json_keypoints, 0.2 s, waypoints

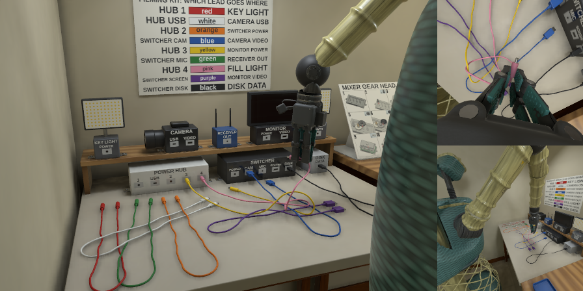R 580 -333 148, 6 3 -100, 26 -97 -1, 11. Base. Camera 21 451 431, 73 -63 -26, -65 -76 -1
{"arm": {"points": [572.7, -336.3, 267.9, 575.7, -318.2, 148.4, 583.6, -347.8, 148.0]}, "base": [0.0, 0.0, 0.000]}

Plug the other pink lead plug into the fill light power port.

{"arm": {"points": [582.7, -393.1, 268.7, 587.7, -380.0, 148.8, 590.4, -405.3, 148.9]}}
